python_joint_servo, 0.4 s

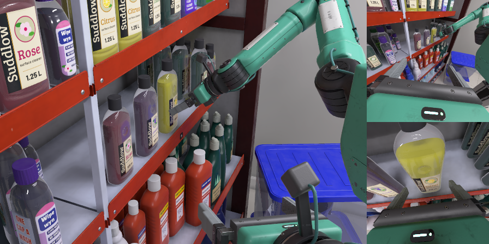R joints 55 128 -85 135 -158 44 98, 319 -671 1164, 57 -56 -60, -70 -72 1, 110. L joints 54 32 -25 111 -68 76 -35, 512 64 1364, -10 -95 -29, -98 14 -10, 110. Torso joints 786. Camera 745 417 1713, -33 -82 -47, -93 37 0
right.servo_j([0.958, 2.238, -1.476, 2.355, -2.764, 0.761, 1.707])
right.gripper.move(0.110)
left.servo_j([0.938, 0.551, -0.439, 1.945, -1.195, 1.326, -0.614])
left.gripper.move(0.110)
torso.move(0.786)

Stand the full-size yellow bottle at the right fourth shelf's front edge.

right.servo_j([0.949, 2.328, -1.487, 2.460, -2.719, 0.759, 1.692])
left.servo_j([0.939, 0.550, -0.440, 1.943, -1.196, 1.326, -0.614])
